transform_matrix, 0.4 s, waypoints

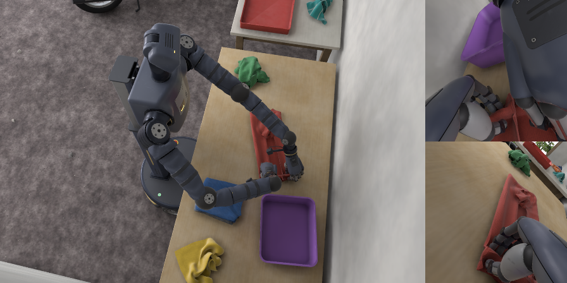R 535 -137 798, -1 4 -100, -22 98 4, 15, tips 15 31 125, 21 61 126, 4 61 126, -13 61 122, -28 63 109. L 661 -112 798, 2 -3 -100, -54 84 -4, 18, tips 15 -29 125, 21 -60 126, 4 -63 126, -12 -59 122, -28 -63 109. Base. Camera 453 -776 2382, -12 44 -89, 98 21 -2
right matrix: -0.976 -0.218 -0.007 0.535 -0.218 0.975 0.037 -0.137 -0.001 0.037 -0.999 0.798; gripper: 0.015; thumb: 0.015 0.031 0.125; index: 0.021 0.061 0.126; middle: 0.004 0.061 0.126; ring: -0.013 0.061 0.122; little: -0.028 0.063 0.109
left matrix: -0.842 -0.539 0.022 0.661 -0.539 0.841 -0.032 -0.112 -0.001 -0.039 -0.999 0.798; gripper: 0.018; thumb: 0.015 -0.029 0.125; index: 0.021 -0.060 0.126; middle: 0.004 -0.063 0.126; ring: -0.012 -0.059 0.122; little: -0.028 -0.063 0.109
base: 0.000 0.000 0.000

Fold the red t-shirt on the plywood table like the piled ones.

right matrix: -0.976 -0.218 -0.011 0.535 -0.218 0.975 0.036 -0.135 0.003 0.038 -0.999 0.794; gripper: 0.000; thumb: 0.015 0.039 0.124; index: 0.021 0.051 0.125; middle: 0.004 0.051 0.125; ring: -0.013 0.053 0.122; little: -0.028 0.056 0.109
left matrix: -0.842 -0.538 0.018 0.659 -0.539 0.842 -0.032 -0.109 0.002 -0.036 -0.999 0.793; gripper: 0.000; thumb: 0.015 -0.038 0.125; index: 0.021 -0.049 0.126; middle: 0.004 -0.054 0.125; ring: -0.012 -0.050 0.122; little: -0.028 -0.055 0.109
